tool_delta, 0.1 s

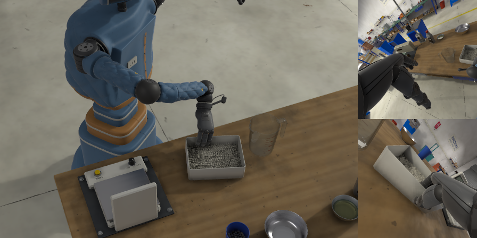R 120 1559 1401, -16 96 -22, 11 -20 -97, 0, tips 16 42 123, 24 55 124, 6 55 125, -13 57 121. L 203 1080 1742, 0 100 0, -88 0 47, 96, tips 17 13 122, 29 -106 123, 6 -107 125, -18 -107 121. Camera 2390, 1 71 70, 100 -1 0

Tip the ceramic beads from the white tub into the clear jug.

R500500500500500500501t506534481i498481491m500487494r500496498 L500500500500500500500
